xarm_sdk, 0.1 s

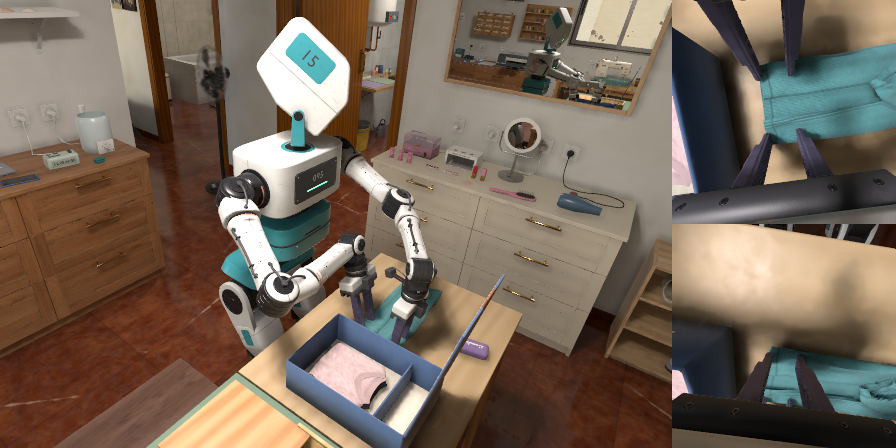R 397 -58 26, 29 0 -96, 2 100 0, 41. L 512 -60 26, -9 0 -100, 2 100 0, 43. Base. Camera 839 -940 924, -47 73 -50, 82 58 6
right.set_servo_cartesian([396.5, -57.7, 26.0, 179.7, 17.1, 179.0])
right.set_gripper_position(271)
left.set_servo_cartesian([512.2, -59.7, 25.8, -179.8, -4.9, 179.0])
left.set_gripper_position(286)
base.move(0.0, 0.0, 0.0)

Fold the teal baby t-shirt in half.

right.set_servo_cartesian([396.5, -57.7, 21.0, 179.7, 17.1, 179.0])
left.set_servo_cartesian([513.0, -60.1, 19.8, -179.8, -4.8, 179.1])
base.move(-0.2, 0.0, 0.0)
